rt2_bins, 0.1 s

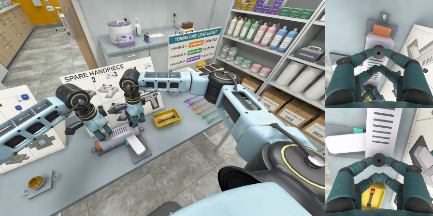R 495 -102 77, -1 9 -100, 99 13 0, 19, tips 18 -17 131, 19 18 131, -19 7 127, -19 -5 127. L 497 35 81, 2 -9 -100, 98 22 0, 18, tips 19 17 130, 19 -18 131, -19 -6 127, -19 6 127. Base. Camera 125 -41 535, 61 -34 -72, -49 -87 0

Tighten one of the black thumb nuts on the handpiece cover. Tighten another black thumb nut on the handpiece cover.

0 125 129 128 127 128 85 247 128 129 128 128 128 128 128 128 128 128 128 128 125 129 128 129 128 84 246 128 128 128 128 128 128 128 128 128 128 128 128 128 128 128
